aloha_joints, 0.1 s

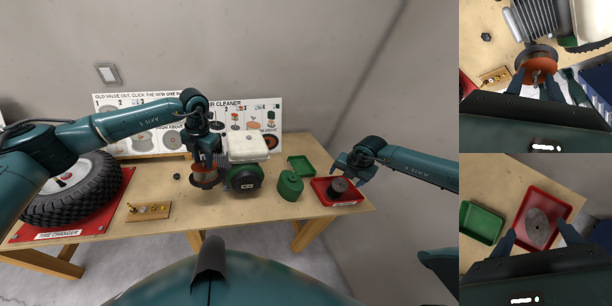R joints 58 75 -75 93 -120 69 74, 462 -506 106, 21 -27 -94, -76 -65 1, 85. L joints 85 20 -84 87 -95 94 32, 486 48 222, 1 0 -100, -57 -82 -1, 42. Torso joints 458. Base. Head -5 42. Camera 113 -8 593, 74 -7 -67, -9 -100 0
[1.489, 0.344, -1.468, 1.516, -1.661, 1.639, 0.554, 0.38, 1.009, 1.301, -1.304, 1.622, -2.086, 1.203, 1.298, 0.77, 0.458, 0.000, 0.000, 0.000, -0.090, 0.732]

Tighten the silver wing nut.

[1.476, 0.345, -1.450, 1.517, -1.671, 1.648, 1.093, 0.38, 1.009, 1.301, -1.304, 1.622, -2.086, 1.203, 1.298, 0.77, 0.458, 0.000, 0.000, 0.000, -0.090, 0.731]
